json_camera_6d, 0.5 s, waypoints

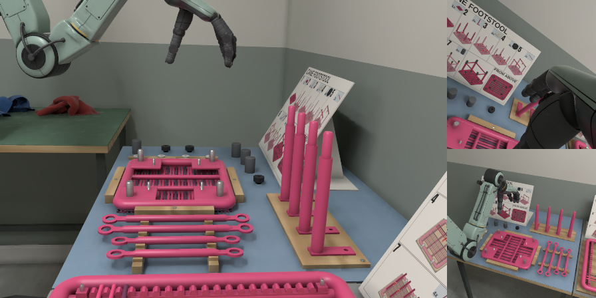R -56 -212 1016, -3 96 27, 100 5 -7, 115, tips 19 -13 148, 27 125 149, 5 126 150, -16 126 145. Base. Camera 372, 3 -96 -27
{"arm": {"position": [-0.056, -0.212, 1.016], "rotation": [0.079, -0.263, 0.961, 0.996, 0.054, -0.068], "gripper": 0.115, "thumb": [0.019, -0.013, 0.148], "index": [0.027, 0.125, 0.149], "middle": [0.005, 0.126, 0.150], "ring": [-0.016, 0.126, 0.145]}, "base": [0.000, 0.000, 0.000]}

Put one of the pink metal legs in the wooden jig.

{"arm": {"position": [-0.056, -0.213, 1.017], "rotation": [0.080, -0.261, 0.962, 0.996, 0.053, -0.068], "gripper": 0.115, "thumb": [0.019, -0.013, 0.148], "index": [0.027, 0.125, 0.149], "middle": [0.005, 0.126, 0.150], "ring": [-0.016, 0.126, 0.145]}, "base": [0.000, 0.000, -0.098]}
